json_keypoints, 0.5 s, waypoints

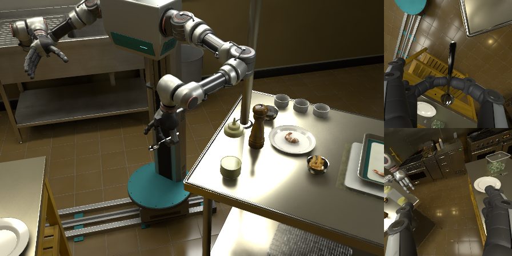R 568 -54 379, 52 78 -36, 76 -61 -23, 126, tips 0 -75 145, 23 74 147, 0 74 147, -23 74 147. L 527 485 203, 5 -14 -99, 24 96 -12, 2, tips 0 12 128, 23 -82 144, 0 -7 131, -23 -82 144. Base. Camera 1361 1159 1058, -67 -44 -60, -55 83 0
{"right": {"points": [506.1, -147.0, 422.4, 512.7, -9.2, 396.3, 623.5, -98.3, 362.6], "thumb": [0.0, -75.3, 145.1], "index": [23.0, 73.6, 146.7], "middle": [0.0, 73.6, 146.7], "ring": [-23.0, 73.6, 146.7]}, "left": {"points": [521.1, 501.0, 322.1, 529.7, 494.9, 202.0, 524.5, 474.2, 204.6], "thumb": [0.0, 12.4, 128.4], "index": [23.0, -82.0, 143.7], "middle": [0.0, -6.8, 130.6], "ring": [-23.0, -82.3, 143.6]}, "base": [0.0, 0.0, 0.000]}

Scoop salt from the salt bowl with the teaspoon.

{"right": {"points": [476.8, -148.8, 454.0, 477.2, -12.4, 420.5, 585.0, -101.4, 378.0]}, "left": {"points": [510.5, 381.0, 294.0, 528.6, 368.7, 175.6, 517.1, 352.4, 177.3], "thumb": [0.0, 8.4, 126.4], "index": [23.0, -81.6, 143.9], "middle": [0.0, -0.1, 127.1], "ring": [-23.0, -82.6, 143.3]}, "base": [0.0, 0.1, 0.000]}
